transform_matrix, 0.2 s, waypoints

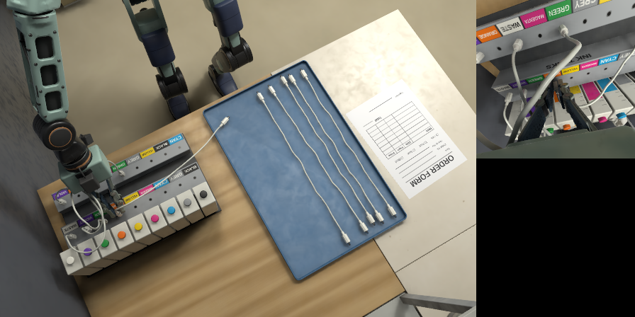R 546 -422 107, 48 1 -88, 0 100 1, 12. Base. Camera 827 -224 1160, -23 12 -96, 45 89 0
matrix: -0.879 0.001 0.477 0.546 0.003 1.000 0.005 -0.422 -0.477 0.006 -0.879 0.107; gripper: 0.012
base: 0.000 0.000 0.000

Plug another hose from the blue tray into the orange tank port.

matrix: -0.888 0.000 0.460 0.544 0.007 1.000 0.013 -0.419 -0.460 0.015 -0.888 0.083; gripper: 0.000
